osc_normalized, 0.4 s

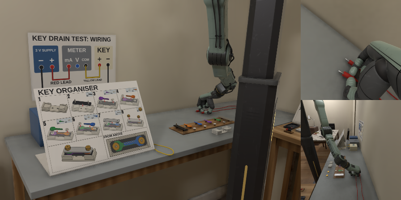R 226 -547 801, 10 -5 -99, 88 -47 11, 0, tips 22 42 128, 25 66 131, 8 53 79, -13 49 71. Base. Camera -212 1064 1265, 43 -87 -23, -89 -45 3

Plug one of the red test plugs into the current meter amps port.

[0.017, 0.039, 0.182, 0.010, 0.011, -0.014, 1.00, 0.011, 0.047, -0.032, 0.012, -0.044, -0.036, 0.000, 0.006, -0.016, 0.000, 0.009, -0.016, 0.000, 0.000, 0.000]
